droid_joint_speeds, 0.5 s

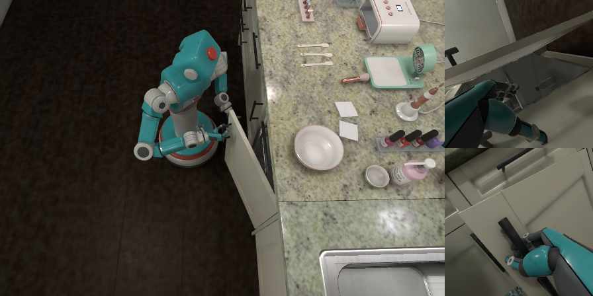R joints 42 47 -54 133 -132 14 -94, 311 37 636, -24 97 -6, 97 24 0, 6, tips 10 23 82, 14 40 82, 3 37 83, -8 38 81, -18 39 72. L joints -26 35 -20 130 -54 -39 10, 269 180 448, 57 57 -59, -71 71 1, 63, tips 10 8 81, 14 -69 82, 3 -70 83, -8 -70 80, -19 -69 68. Torso joints 10. Camera 709 -335 1647, -30 27 -92, 63 78 3

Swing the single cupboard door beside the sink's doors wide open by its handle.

[0.15, 0.30, -0.18, 0.04, 0.19, -0.25, -0.05, 1.00, 0.007, 0.052, -0.029, -0.002, -0.029, -0.011, 0.000, -0.017, -0.007, 0.000, 0.000, 0.000, 0.000, 0.000, 0.000, 0.00, 0.00, 0.00, 0.00, 0.00, 0.00, 0.00, 0.00, 0.000, 0.000, 0.000, 0.000, 0.000, 0.000, 0.000, 0.000, 0.000, 0.000, 0.000, 0.000, 0.000, 0.000, 0.000, 0.000]
